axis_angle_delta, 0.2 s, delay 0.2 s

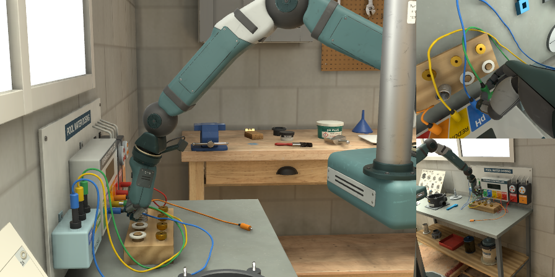R 378 576 112, 71 36 -60, -67 9 -74, 2, tips 18 34 106, 18 59 107, 7 45 62. Base. Camera -766 607 463, 97 -19 -17, -19 -98 0

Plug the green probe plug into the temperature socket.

position: -0.7 2.5 -1.5; rotation: -0.29 -0.15 0.95 4.3; gripper: 0.0; thumb: 0.0 0.8 -0.4; index: 0.1 -0.8 -0.5; middle: 0.0 0.0 0.0
base: 0.0 0.0 0.0
